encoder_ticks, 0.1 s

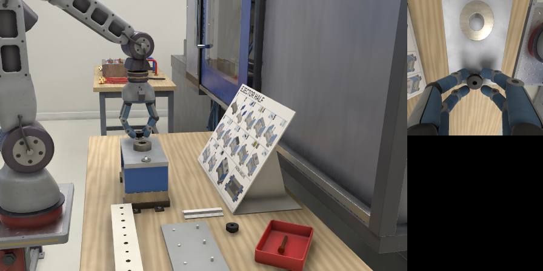R joints -16 -8 132 0 56 -167, 610 89 1000, 0 0 -100, -100 -6 0, 21, tips 19 -19 146, 18 18 146, -18 18 146, -18 -19 147. Torso joints 322. Base. Camera 504 -1166 1353, 23 93 -28, 97 -23 2
1862,1955,3550,2050,2687,148,21,19,-19,146,18,18,146,-18,18,146,-18,-19,147,322,0,0,2048

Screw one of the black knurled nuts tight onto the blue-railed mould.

1862,1955,3550,2050,2687,148,14,19,-15,146,18,14,146,-18,14,146,-18,-14,147,322,0,0,2048
